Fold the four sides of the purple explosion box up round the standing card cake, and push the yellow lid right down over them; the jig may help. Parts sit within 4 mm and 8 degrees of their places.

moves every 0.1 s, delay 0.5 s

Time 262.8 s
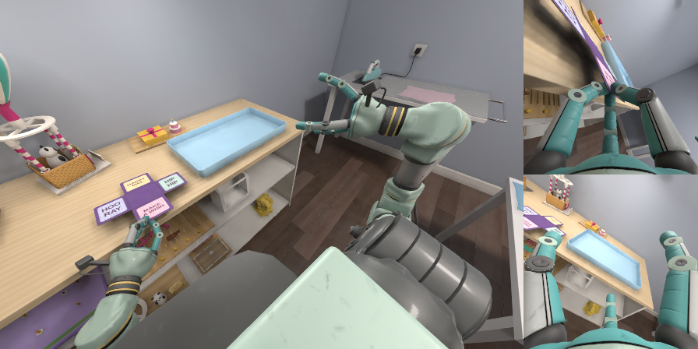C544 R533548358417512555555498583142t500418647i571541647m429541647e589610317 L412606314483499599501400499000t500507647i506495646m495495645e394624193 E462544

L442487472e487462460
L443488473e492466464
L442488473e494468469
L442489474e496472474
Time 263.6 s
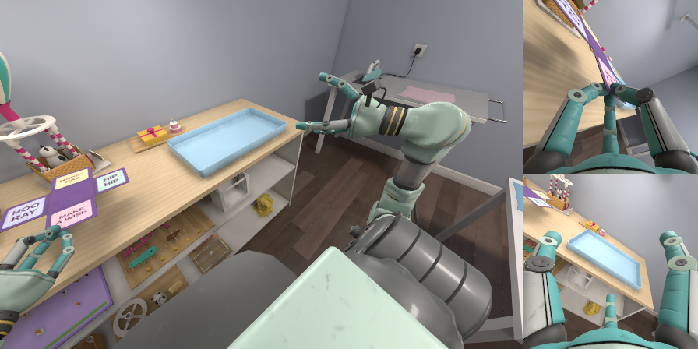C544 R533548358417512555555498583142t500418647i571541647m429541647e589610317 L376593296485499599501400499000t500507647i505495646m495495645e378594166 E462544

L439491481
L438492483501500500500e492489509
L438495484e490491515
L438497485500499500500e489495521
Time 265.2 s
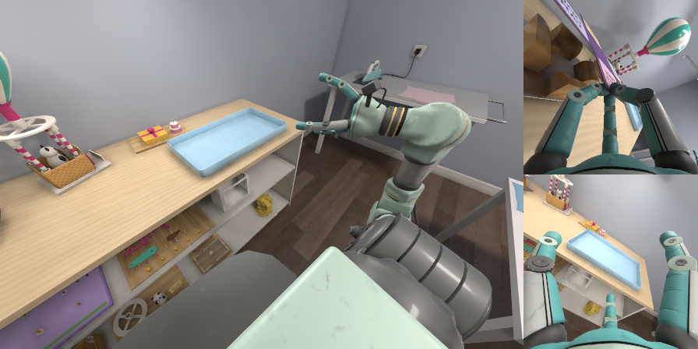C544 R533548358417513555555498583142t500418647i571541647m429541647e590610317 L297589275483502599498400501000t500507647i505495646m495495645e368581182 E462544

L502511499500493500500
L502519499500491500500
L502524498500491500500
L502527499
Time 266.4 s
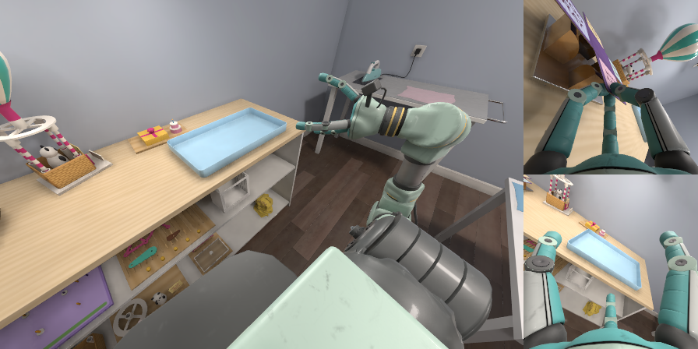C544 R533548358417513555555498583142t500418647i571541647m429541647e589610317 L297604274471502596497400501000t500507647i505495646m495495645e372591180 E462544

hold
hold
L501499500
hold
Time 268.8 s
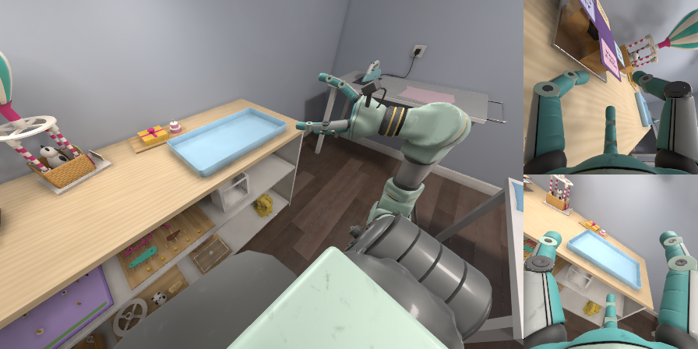C544 R533548358417512555555498583142t500418647i571541647m429541647e589610317 L308603262479521595489402519072t500544647i538478647m462478647e373574161 E462544

L542488519484492492500
L544489520485490494500
L546490522487489496500
L544491520489488497500
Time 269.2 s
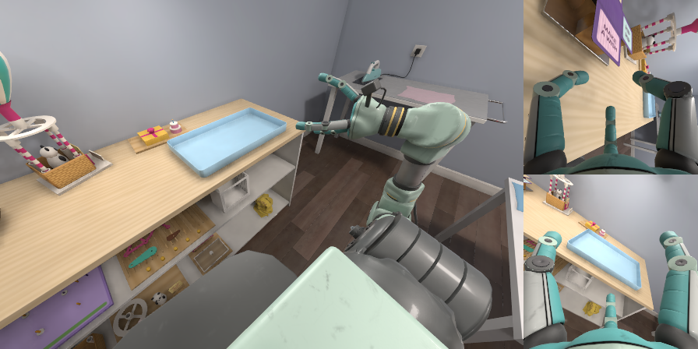C544 R533548358418512555555498583142t500418647i571541647m429541647e589610317 L319599265486547587476413543072t500544647i538478647m462478647e371563159 E462544

L539493518491489498500
L527495512494491499500
hold
L504498501
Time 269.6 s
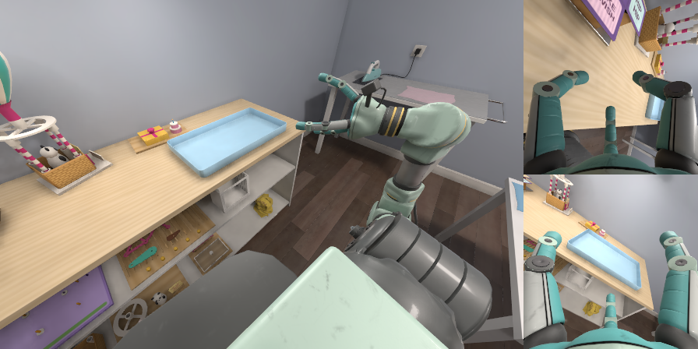C544 R533548358418512555555498583142t500418647i571541647m429541647e589610317 L332596271483562576465424554072t500544647i538478647m462478647e370559162 E462544

hold
hold
hold
B502500497
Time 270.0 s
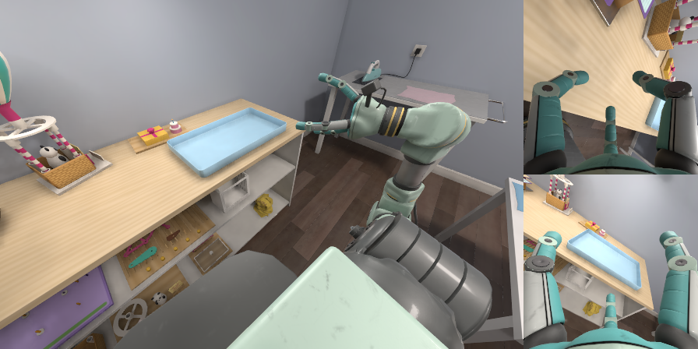C544 R533548358417513555555498583142t500418647i571541647m429541647e589610317 L345594277475570567457430557072t500544647i538478647m462478647e367559168 E462544

B507499488
B515499475
L500500501 B524498461
B531497449
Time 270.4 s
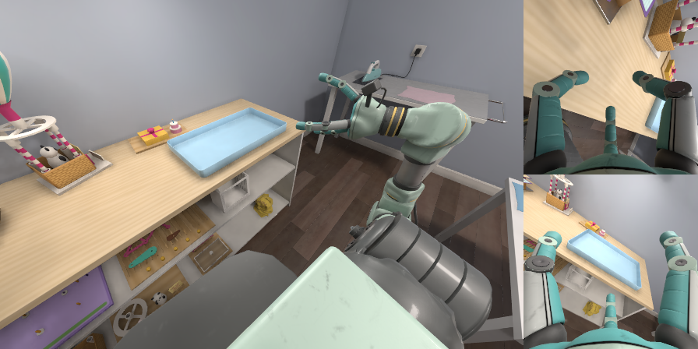C544 R533548358417512555555498583142t500418647i571541647m429541647e589610317 L345594277474570566456430557072t500544647i538478647m462478647e367559168 E462544

B537496439
B542495431
B546495424
B549494420
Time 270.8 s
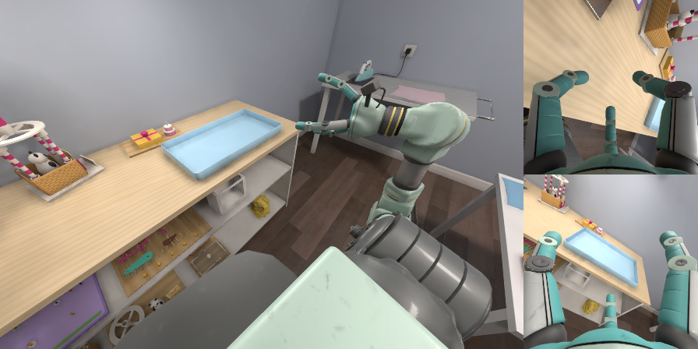C544 R532548358417512555555498583142t500418647i571541647m429541647e588610318 L345594278474570567457430557072t500544647i538478647m462478647e367560169 E462544

B550494417
B551493417
B549494419
L502497499500500500500 B546494424
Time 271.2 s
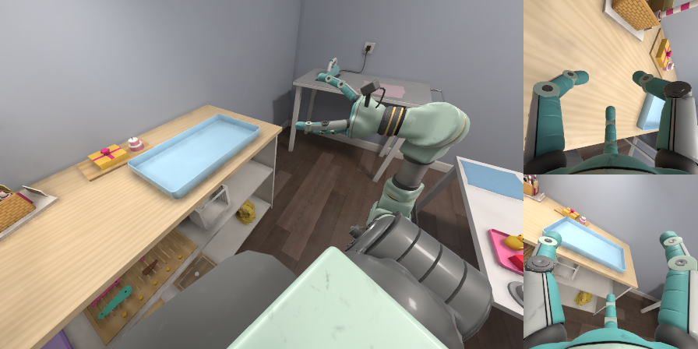C544 R533548358418513555555498583142t500418647i571541647m429541647e589610318 L345594277475570567456430557072t500544647i538478647m462478647e367559169 E462544

B542495430
B537496438
B531497448
B524498460
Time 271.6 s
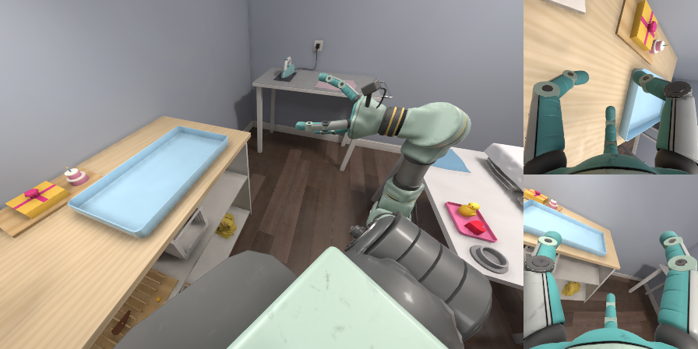C544 R533548358417513555555498583142t500418647i571541647m429541647e589610317 L345594277475570566456430557072t500544647i538478647m462478647e371559162 E462544

B517499473
B508500487
hold
hold
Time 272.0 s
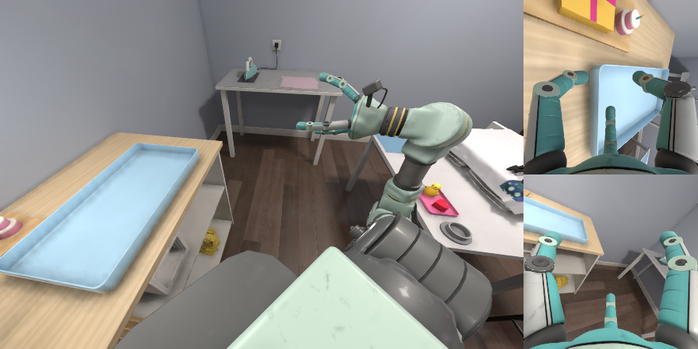C544 R533548357417513555555498583142t500418647i571541647m429541647e590610316 L345594276475570566456431557072t500544647i538478647m462478647e368559167 E462544

hold
hold
hold
hold
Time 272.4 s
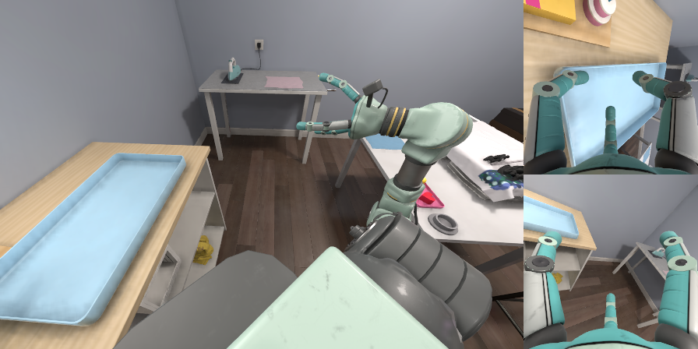C544 R533548357417513555555498583142t500418647i571541647m429541647e590610316 L345594276475570566456431557072t500544647i538478647m462478647e368559167 E462544

hold
hold
E503500
E518497
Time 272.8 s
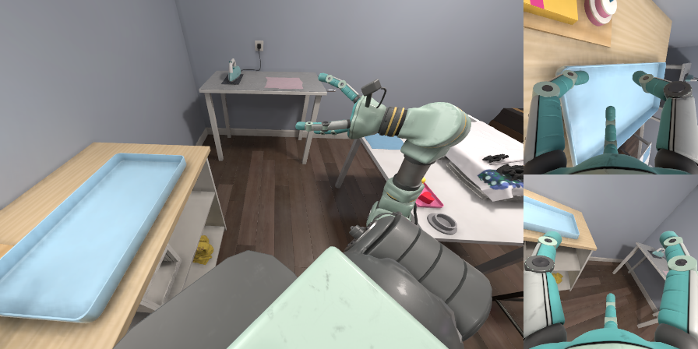C544 R533548358417513555555498583142t500418647i571541647m429541647e589610317 L345594277475570566456430557072t500544647i538478647m462478647e367559168 E462544

E545493
E578488
E611483
E638478
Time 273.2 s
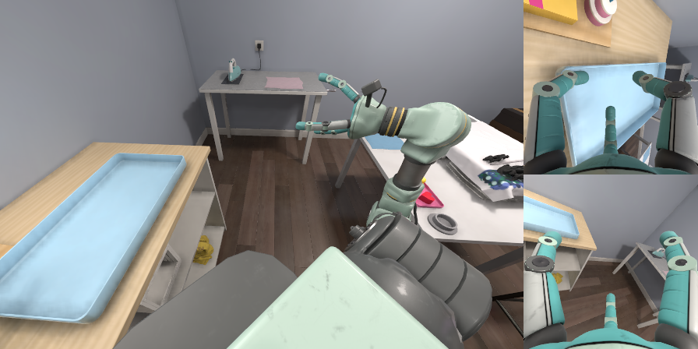C544 R533548358418512555555498583142t500418647i571541647m429541647e589610317 L345594277475570567456430557072t500544647i538478647m462478647e367559168 E462544

E656475
E664474
E662475
R500499499 E650477
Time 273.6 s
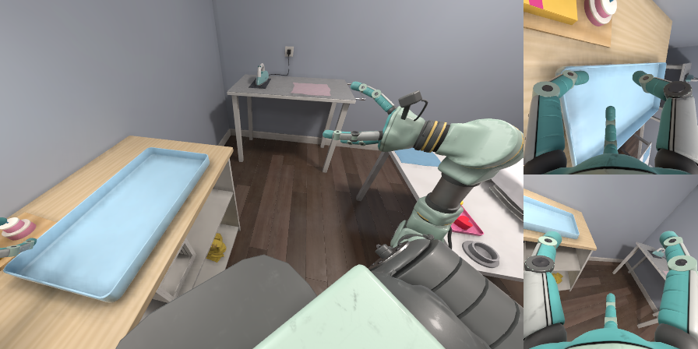C542 R563549345434512574574498567142t500418647i571541647m429541647e608611292 L361595313492570571472430566072t500544647i538478647m462478647e356560201 E476541

L500499499 E628480
E598485
E563490
hold
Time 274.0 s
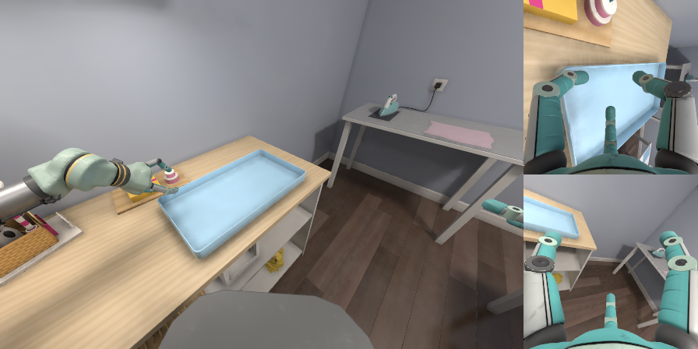C536 R621551281491512599600498509142t500418647i571541647m429541647e624613212 L440597377536570561517430570072t500544647i538478647m462478647e369562292 E513536

hold
hold
hold
hold
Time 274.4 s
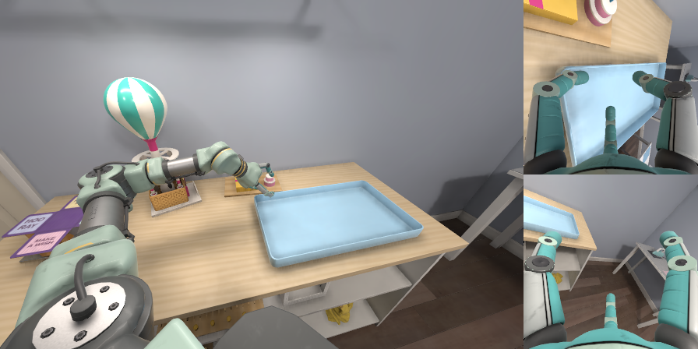C532 R632553220537512592593498463142t500418647i571541647m429541647e604614157 L514599387560570539547430555072t500544647i538478647m462478647e412564342 E540531

hold
L502498506499495501500
L504497514497489503500
L508496523496482505500
L510496528495477506500
L512495532494473507500
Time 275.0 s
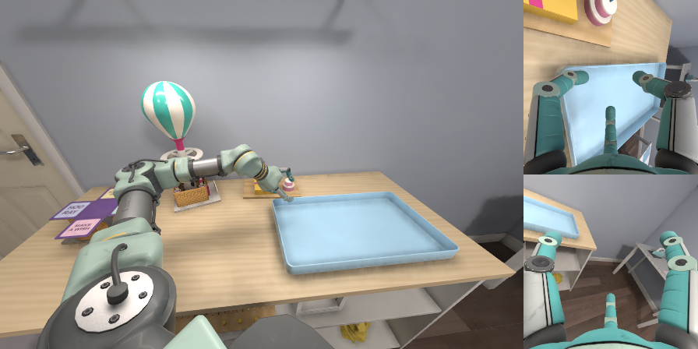C531 R632553214541512590591498459142t500418647i571541647m429541647e600615151 L521599386561570536549430552072t500544647i538478647m462478647e417564346 E543531

L513496534493470508500
L514496534493468508500
L514497533493467508500
L514498531494467507500
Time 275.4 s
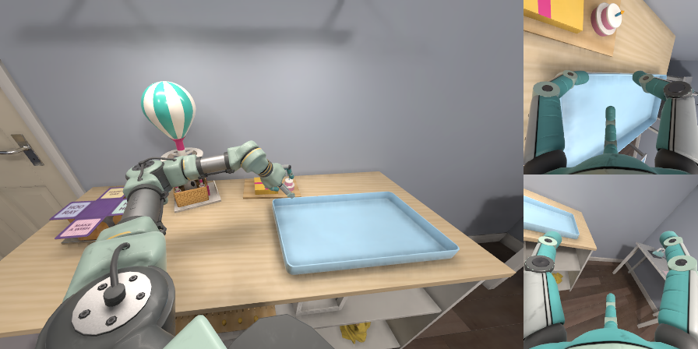C531 R632553214541513590591498459142t500418647i571541647m429541647e600615151 L523599393551575543542435564072t500544647i538478647m462478647e426564351 E543531

Re500500500 L513500528493467507500e565477505
L511502525494468506500e564473501
L509503522494469506500e564472496
L507503518496473505500e559480493
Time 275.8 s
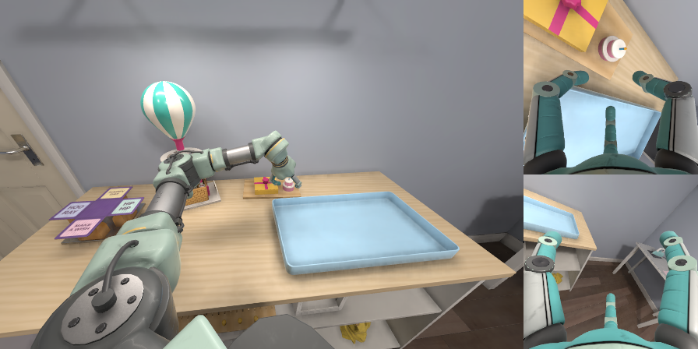C531 R631553214541513590591498459142t500418647i571541647m429541647e600615151 L528598406525583550519445581072t500544647i538478647m462478647e446561357 E543531

L505503513497478504500
L502501507498486502500
hold
hold
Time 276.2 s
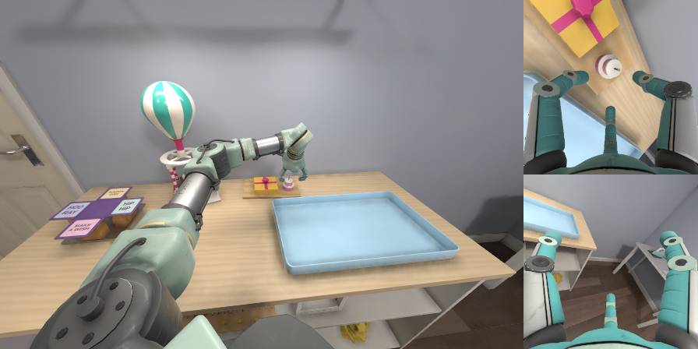C531 R631553214541513590591498459142t500418647i571541647m429541647e600615151 L531600416496589546486454587072t500544647i538478647m462478647e468553358 E543531

hold
L499499500
hold
hold
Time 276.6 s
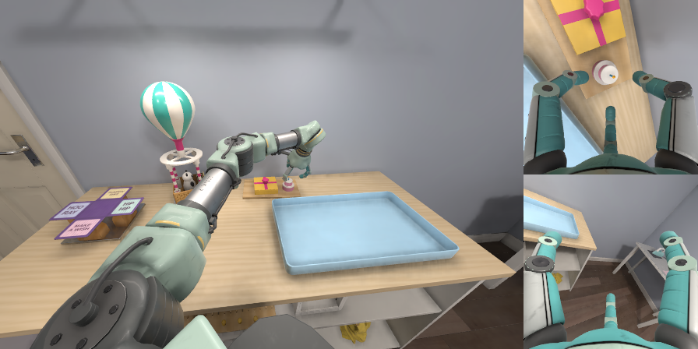C531 R631553214541512590591498459142t500418647i571541647m429541647e600615151 L532600419486589542473455585072t500544647i538478647m462478647e481550355 E543531

L498508501
L497518503
L496527506
L497530507501500499500
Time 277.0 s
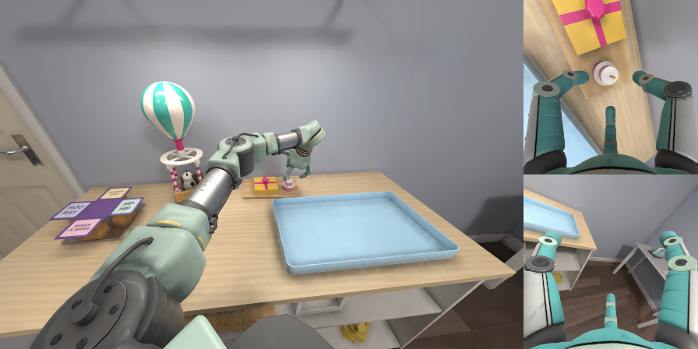C531 R631553214541512590591498459142t500418647i571541647m429541647e600615151 L532600419486589543473455585072t500544647i538478647m462478647e481550355 E543531

L497529507
L497528506
L497524505
L498519504
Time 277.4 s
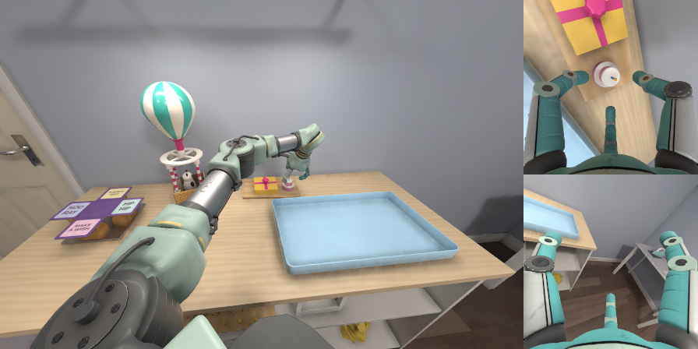C531 R631553214541512590591498459142t500418647i571541647m429541647e600615151 L532607421486589543473455585072t500544647i538478647m462478647e481553356 E543531

L498511502
hold
hold
hold
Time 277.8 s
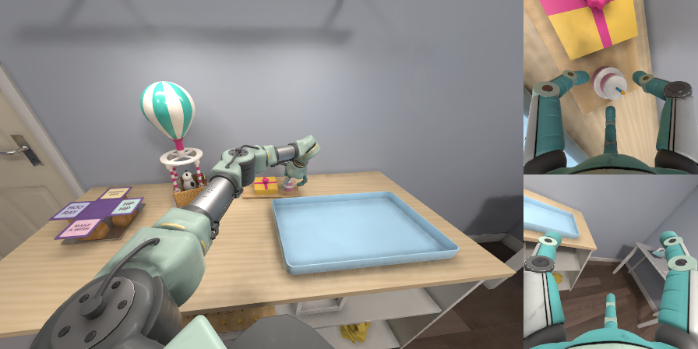C531 R631553214541512590591498459142t500418647i571541647m429541647e600615151 L531616423487589543473455585072t500544647i538478647m462478647e482560356 E543531

hold
hold
L498499500
hold
hold
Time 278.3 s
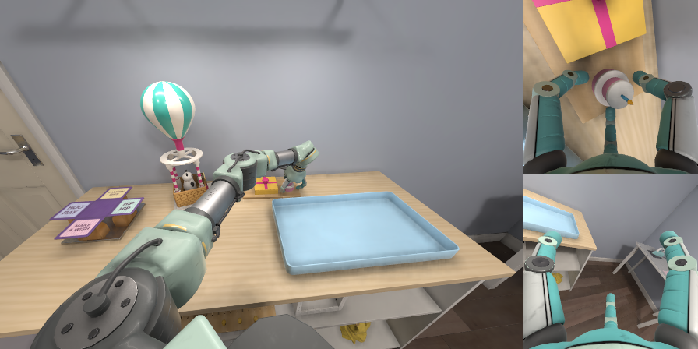C531 R631553214541512590591498459142t500418647i571541647m429541647e600615151 L531619423487589543473455585072t500544647i538478646m462478647e482561355 E543531

L498500500t500491500i493504500m507504500
Lt500488500i490506500m510506500
L499501499t500488500i490506500m510506500
Lt500498499i498501499m502502499
Lt500495498i494503498m506504498
L499497499t500491497i490505497m510506497
L498487499i489506497m511506497
L496476498m511506497
L490464495500501499500
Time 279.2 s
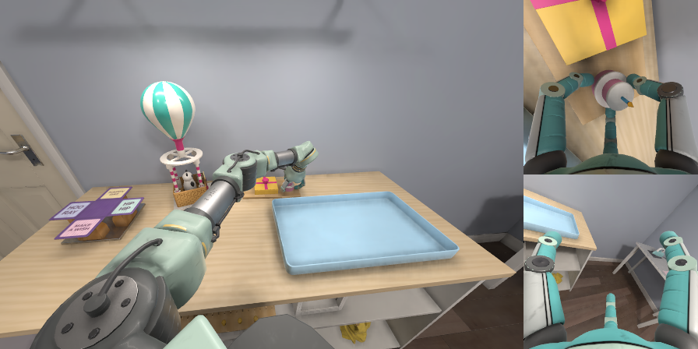C531 R631553214541512590591498459142t500418647i571541647m429541647e600615151 L531620423487589543473455585052t500533647i530483647m470483647e482562355 E543531

L482458490500503499500
L468457485500504498500
L457462480500505497500
L447477477500504496500
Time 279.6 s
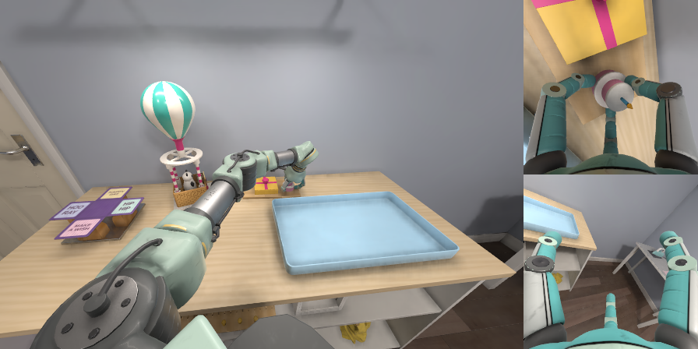C531 R631553214541513590591498459142t500418647i571541647m429541647e600615151 L531618423487589543473455585049t500531646i528484646m471483646e481560356 E543531

L442491474499504496500
L440503473499503496500
L440509472500503496500
L441513472500502496500
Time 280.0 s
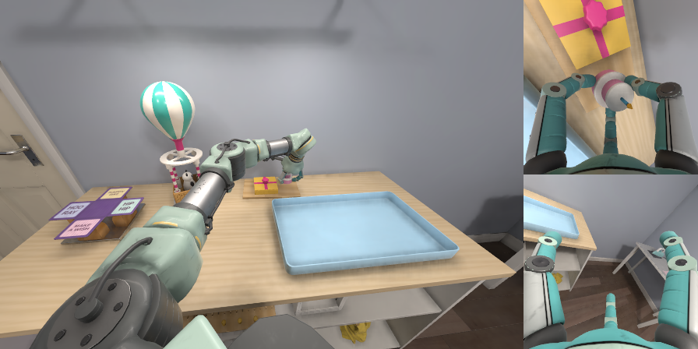C531 R631553214541512590591498459142t500418647i571541647m429541647e600615151 L521602419491589544475455586049t500531646i529484646m471483646e465551358 E543531

L441515471500502496500
L442515471500501497500
L442516471501500498500
L443516471501499498500
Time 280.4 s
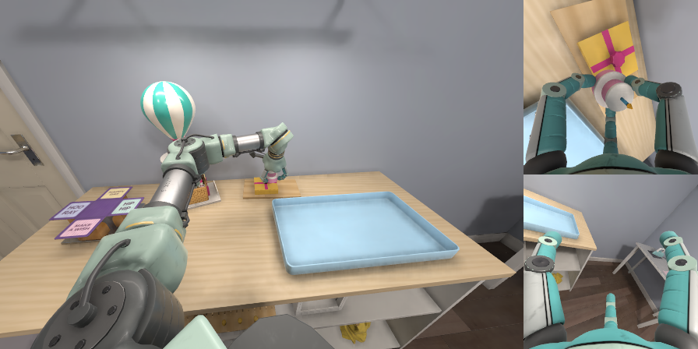C531 R631553214541512590591498459142t500418647i571541647m429541647e600615151 L502601410497589545477456587049t500531646i529484646m471483646e438552355 E543531

L443515471
L442512470500498499500
L441509471501497500500
L441505471501496500500
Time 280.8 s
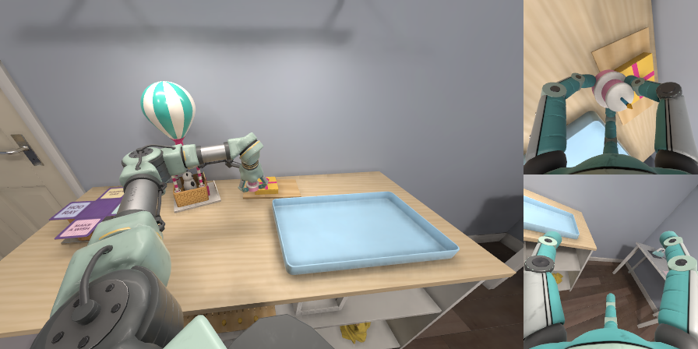C531 R631553214541512590591498459142t500418647i571541647m429541647e600615151 L481607400502589546477456587049t500531646i529484646m471483646e415557345 E543531

L441502472501496500500e459501450
L440497473500495501500i489505497m511505497e463502449
L439494474500494501500e467502448
L440488477500493502500e472501448
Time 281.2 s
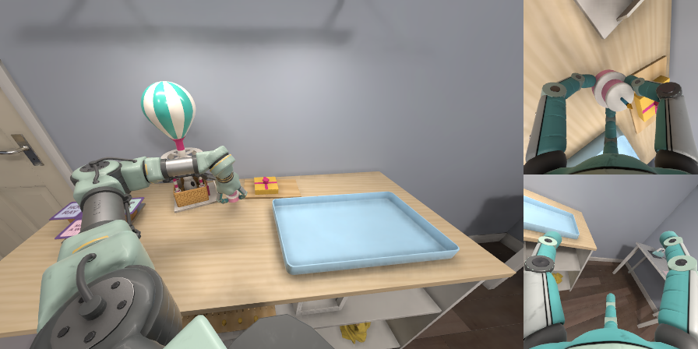C531 R632553214541512590591498459142t500418647i571541647m429541647e600615151 L460613389502588547474455586049t500531646i529484646m471483646e396559330 E543531

L440485479500492502500e476500450
L440481482500491503500
L440479484500490503500
L441476487500490503500
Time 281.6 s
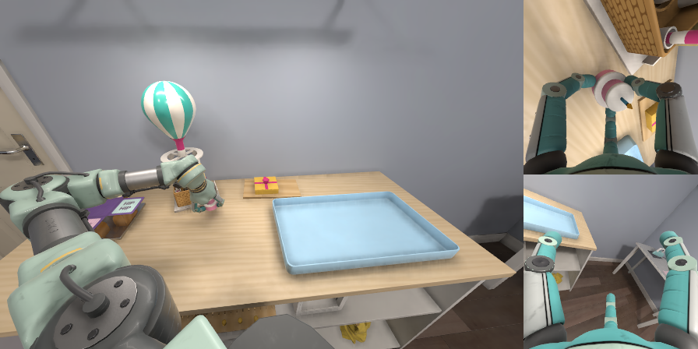C531 R632553214541512590591498459142t500418647i571541647m429541647e601614151 L442612381499588548470454584049t500531646i528484646m471483646e382558312 E543531

L441474489499489503500
L440474492499488503500
L439476495498486502500e496488479
L437481497498485502500e498491486
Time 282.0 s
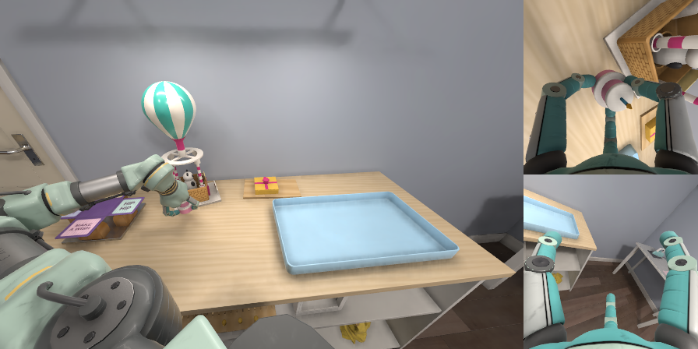C531 R632553214541512590591498459142t500418647i571541647m429541647e601615152 L420608374492588547463453580049t500531646i528483646m471483646e375558294 E543531

L436485500498484502500
L435491501497483502500
L436496502497483502500t500494499m512505496
L438501503497483502500
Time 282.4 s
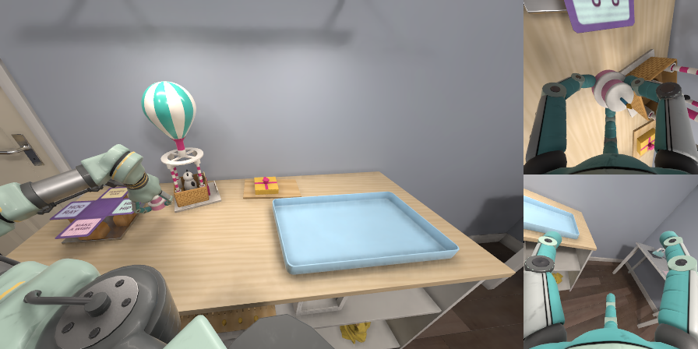C531 R632553214541512590591498459142t500418647i571541647m429541647e601615152 L398599371483588545454453575049t500531646i528483646m471483646e372554284 E543531

L441503503498483502500e502498510
L449505503498485502500e502503510
L458504501499488502500
L474502501499493502500
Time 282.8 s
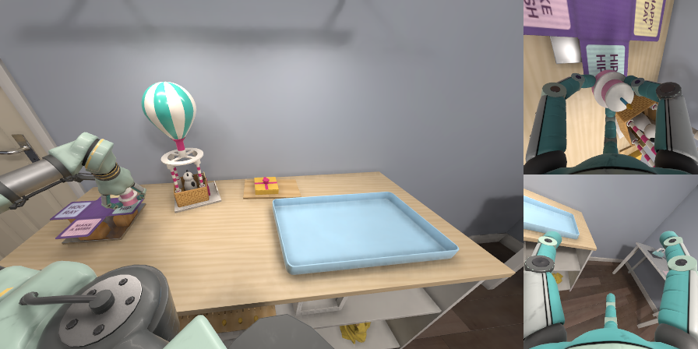C531 R632553214541512590591498459142t500418647i571541647m429541647e601615152 L375595370473589537440455566049t500531646i528483646m471483646e372551282 E543531

L488500500500496501500
hold
hold
hold
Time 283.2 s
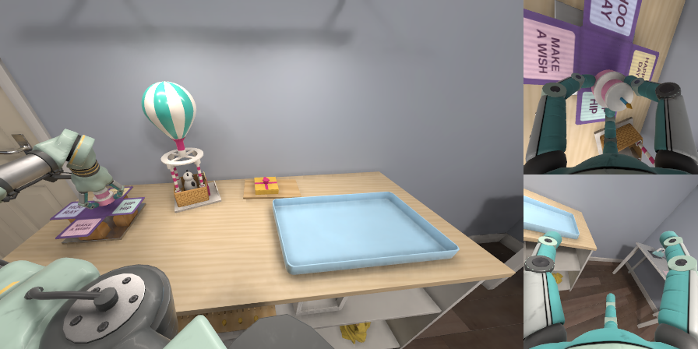C531 R632553214541512590591498459142t500418647i571541647m429541647e601615152 L355596371465590528429456555049t500531646i529483646m472482646e373550285 E543531

hold
hold
L502498499
hold
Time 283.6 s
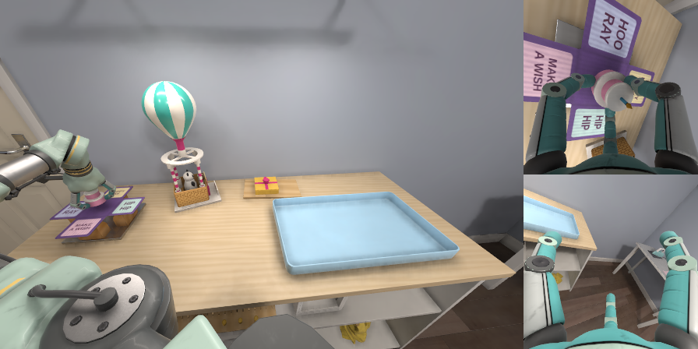C531 R632553214541512590591498459142t500418647i571541647m429541647e601615152 L350597372463589526427455551049t500531646i529483646m472482646e373550286 E543531

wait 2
L500503498
L500509498
L500513498
L500514499
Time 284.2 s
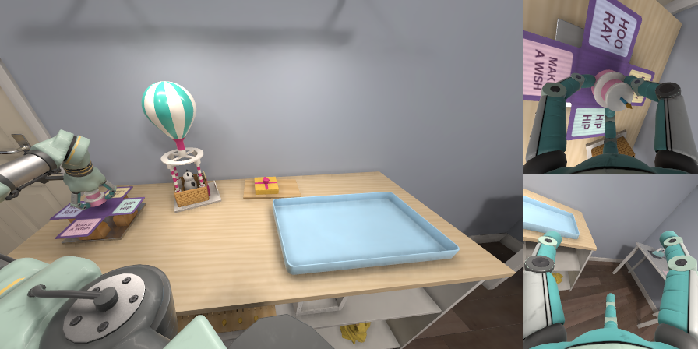C531 R632553214541512590591498459142t500418647i571541647m429541647e601615152 L351597372463589526427455551049t500531646i529483646m472482646e373550286 E543531

L500512499
L500510499
L500506499i488505496m511506496
hold
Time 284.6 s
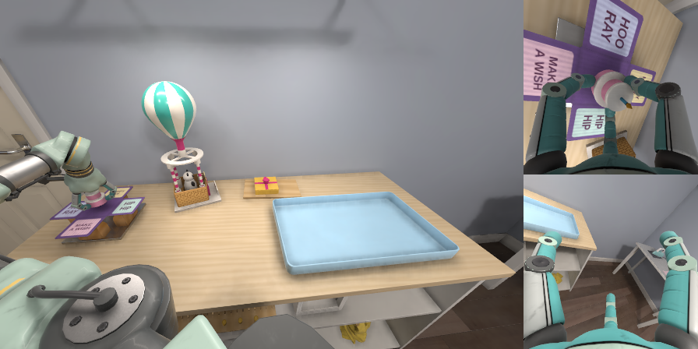C531 R632553214541512590591498459142t500418647i571541647m429541647e601615152 L350599371463589526427455551049t500531646i529483646m472482646e373551286 E543531

hold
hold
Lt500497499i494502498m506503498
L500498499t500499500i500501500m501500500
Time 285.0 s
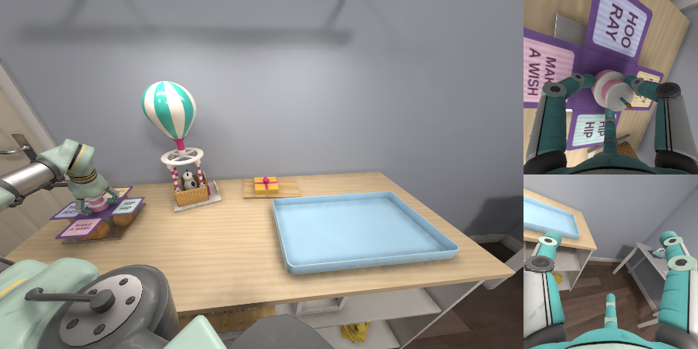C531 R632553214541512590591498459142t500418647i571541647m429541647e601615152 L350604371463589526427455551049t500531646i529483646m472482646e373553286 E543531

L500497499t500502500i501499500m499499500
L500496499t500503500i502499500m498499500
L499493500498500498500t500504500i503498500m497498500
L498489500497500495500t500509500i506496500m494497500
L497485501495500493500i505497500m495498500
L498483500495500492500
